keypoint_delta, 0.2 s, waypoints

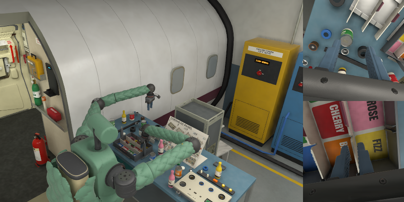R -38 1391 1820, -15 98 15, 71 0 71, 16. L 18 1182 2149, -1 100 0, -46 -1 -89, 46. Base. Camera 1447, 1 46 89, 100 -3 0

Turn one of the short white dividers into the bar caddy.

R501463499500501500501501499 L514533492497501501505500497
